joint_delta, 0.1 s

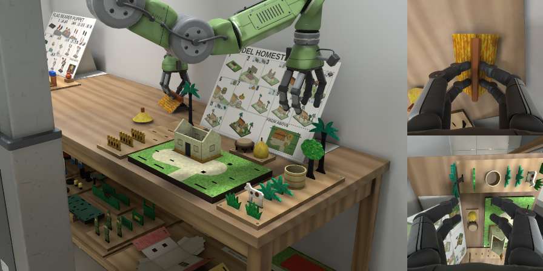R joints 22 -11 60 61 56 -142 -146, 472 -353 188, 0 0 -100, -100 0 0, 58, tips 18 -37 147, 18 36 147, -18 36 147, -18 -36 147. L joints 13 57 -6 16 158 79 -55, 630 324 41, 0 0 -100, 94 -33 0, 13, tips 19 14 147, 18 -15 147, -18 -14 147, -18 16 146. Torso joints 841. Base. Camera -484 -1012 535, 64 68 -35, 73 -69 0

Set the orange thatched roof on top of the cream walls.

R500501495502497504497501t500500500i500500500m500500500r500500500 L500479513522493517494487t500498500i500503500m500503500r500496500 T502 B500500500
